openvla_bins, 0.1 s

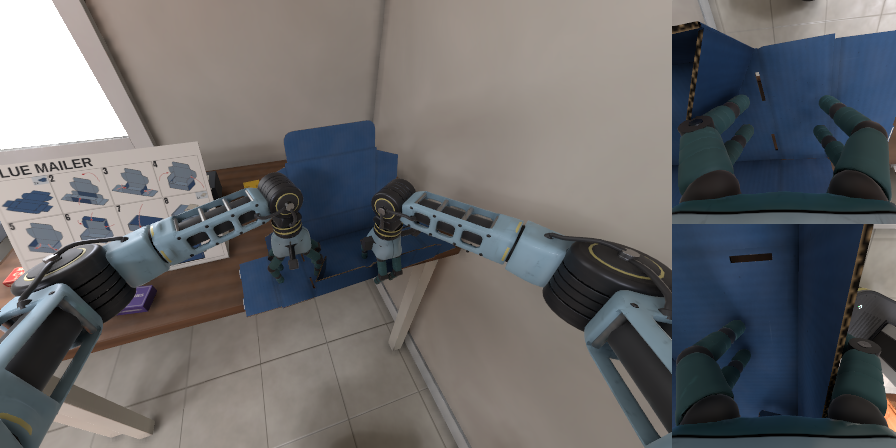R 109 110 646, -2 71 71, 32 67 -67, 63, tips 18 -47 130, 19 32 131, -19 33 131, -19 -47 130. L -93 109 616, 5 74 67, -98 18 -12, 70, tips 19 43 131, 19 -43 131, -19 -43 131, -19 43 131. Base. Head 4 42. Camera 1309, 0 -74 -67

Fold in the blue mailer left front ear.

128 128 128 128 128 128 103 128 128 128 128 128 128 128 128 128 128 128 128 135 130 126 128 128 128 161 128 128 128 128 128 128 128 128 128 128 128 128 128 128 128 128 128
